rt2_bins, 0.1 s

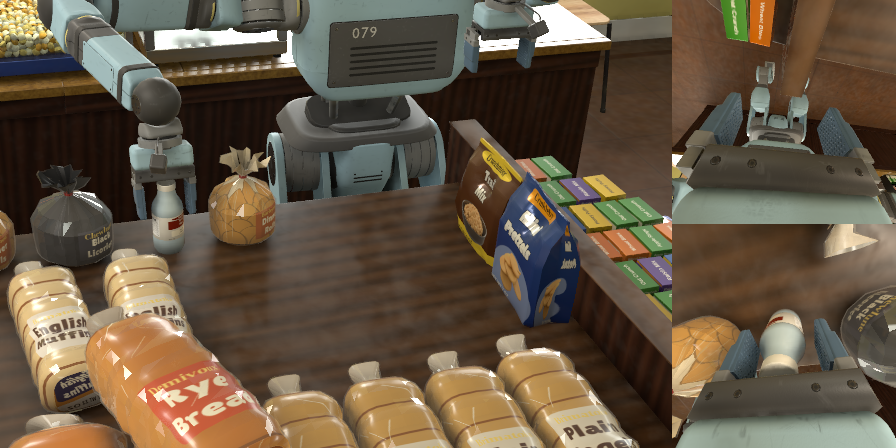R 622 -572 79, 27 0 -96, 0 -100 0, 69. L 508 53 236, 0 0 -100, 0 -100 0, 94. Camera 2099 -785 941, -81 28 -51, 30 95 4

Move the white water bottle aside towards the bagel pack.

0 128 128 128 128 128 128 77 128 128 128 128 128 128 0
